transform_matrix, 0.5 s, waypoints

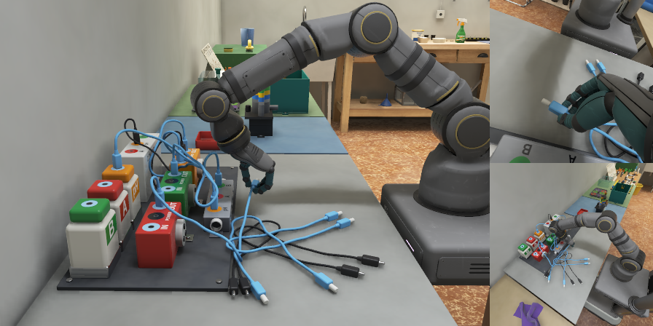R 460 -23 57, 11 -43 -90, -94 24 -23, 7, tips 13 27 104, 18 48 105, 3 45 106. Base. Camera 476 863 415, 0 -94 -33, -100 0 0
matrix: -0.314 -0.943 0.114 0.460 -0.870 0.238 -0.431 -0.023 0.379 -0.234 -0.895 0.057; gripper: 0.007; thumb: 0.013 0.027 0.104; index: 0.018 0.048 0.105; middle: 0.003 0.045 0.106
base: 0.000 0.000 0.000

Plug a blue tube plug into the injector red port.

matrix: -0.509 -0.577 0.639 0.474 -0.837 0.158 -0.523 -0.018 0.201 -0.801 -0.563 0.095; gripper: 0.000; thumb: 0.014 0.043 0.099; index: 0.017 0.038 0.102; middle: 0.003 0.039 0.103
